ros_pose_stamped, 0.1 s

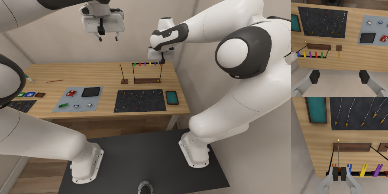R 593 -196 271, 0 0 -100, 7 100 0, 5. L 532 138 483, 0 0 -100, 0 100 0, 80. Camera -89 -8 706, 62 -7 -78, -10 -99 0
right_pose: {position: {x: 0.5925, y: -0.1964, z: 0.2710}, orientation: {x: -0.034, y: -0.999, z: -0.002, w: 0.002}}
right_gripper: {position: 0.0054}
left_pose: {position: {x: 0.5318, y: 0.1382, z: 0.4830}, orientation: {x: 0.000, y: 1.000, z: 0.000, w: 0.000}}
left_gripper: {position: 0.0800}

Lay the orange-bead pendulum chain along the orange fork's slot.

right_pose: {position: {x: 0.5963, y: -0.2088, z: 0.2730}, orientation: {x: -0.034, y: -0.999, z: 0.000, w: 0.002}}
right_gripper: {position: 0.0000}
left_pose: {position: {x: 0.5319, y: 0.1381, z: 0.4830}, orientation: {x: 0.000, y: 1.000, z: 0.000, w: 0.000}}
